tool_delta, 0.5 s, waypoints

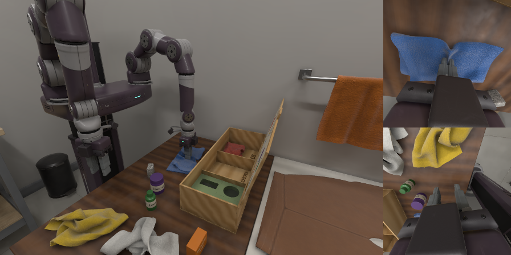R -314 385 508, 1 100 0, -97 1 25, 37. L -18 511 783, 1 100 -1, -43 -1 -91, 5. Base. Camera 532, 0 41 91, 100 1 0

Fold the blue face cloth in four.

R500500500 L500501501500500500525 B500500500
